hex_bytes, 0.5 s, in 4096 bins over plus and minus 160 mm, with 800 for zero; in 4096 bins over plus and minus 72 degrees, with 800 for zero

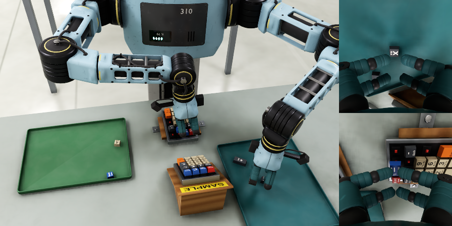R 52 740 692, 8 100 2, -17 0 99, 6, tips 19 -11 110, 19 11 109, -19 8 108, -19 -8 108. L 241 757 538, -6 100 2, -31 0 -95, 14, tips 19 15 109, 19 -15 109, -19 -15 109, -19 15 109. Base. Camera 781, 0 70 72, 100 0 0

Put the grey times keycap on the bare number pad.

8108178B9800800800FFF8008008008007FE7F48007F08018008008007DA7E18F47FD7F1800DFB800800800800800800800800800800800800800800800
